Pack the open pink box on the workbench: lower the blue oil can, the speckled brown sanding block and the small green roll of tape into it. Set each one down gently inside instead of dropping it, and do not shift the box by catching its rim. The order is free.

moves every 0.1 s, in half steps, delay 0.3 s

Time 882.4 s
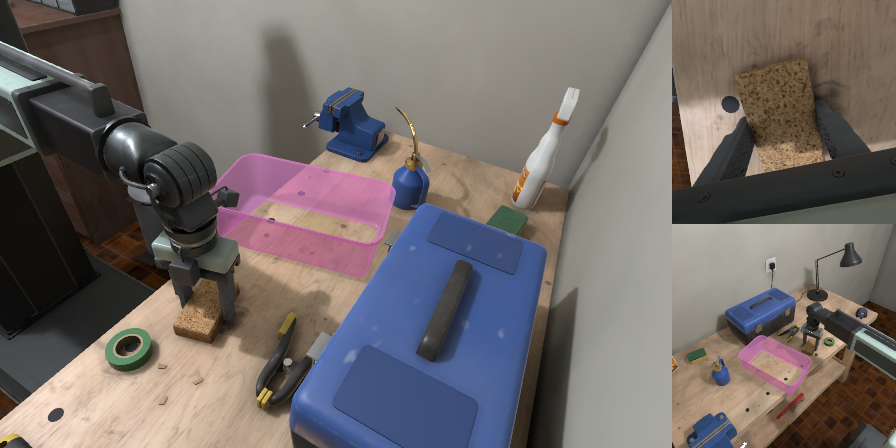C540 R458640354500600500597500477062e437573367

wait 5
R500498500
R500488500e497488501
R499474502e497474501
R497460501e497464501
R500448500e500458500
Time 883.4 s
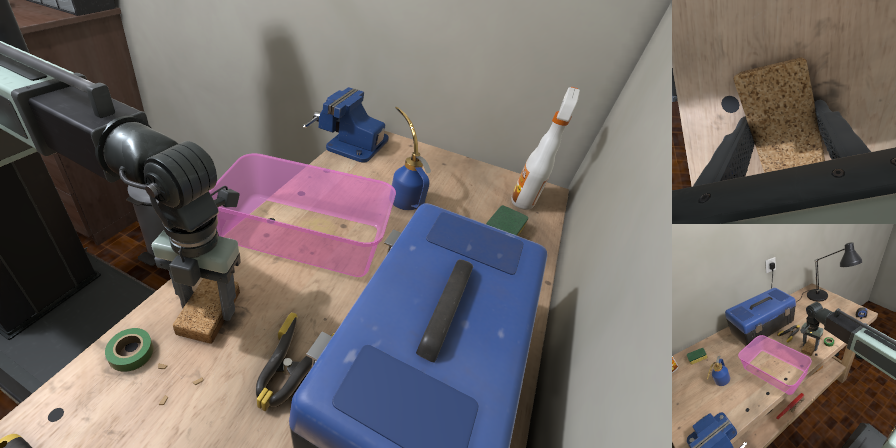C540 R458639354500600500597500477061e437572367

R501442498e500456500
R500442500e500456500
R500442500e498456499
R500442500e500458500
R500444500e500458500
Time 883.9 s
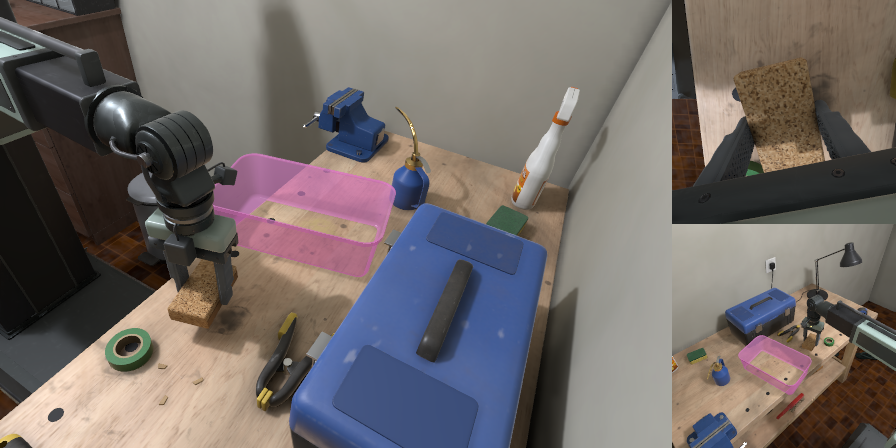C540 R458627354500600500597500477061e437560367

R500442500e500458500
R500444500e500458500
R500448500e500458500
R500458500e500460500
R500476500e500476500
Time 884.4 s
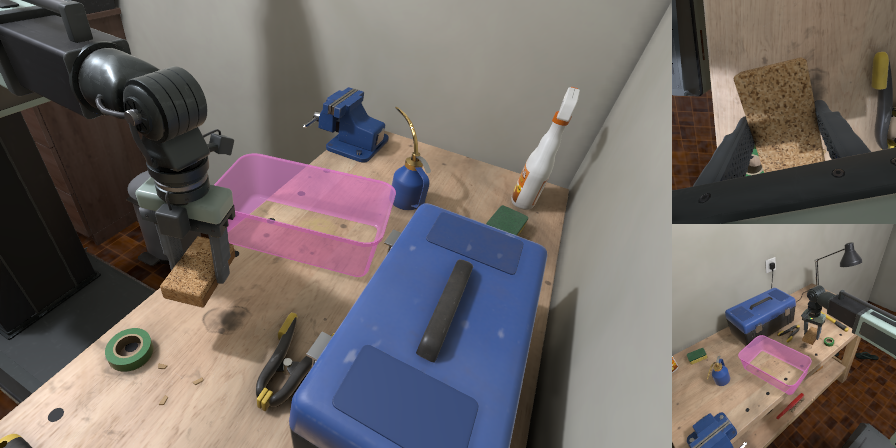C540 R458616354500600500597500477061e437550367

hold
hold
R506500527
R515500557
R522500583500502500500
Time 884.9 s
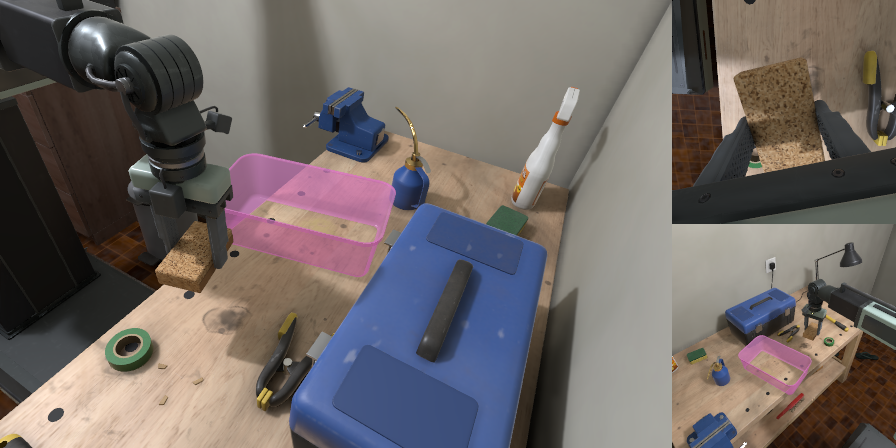C540 R458609354500600500597500477061e437542367

R525500598501504498500
R527500605
R527500605502502501500
R528500603502502501500
R528500603
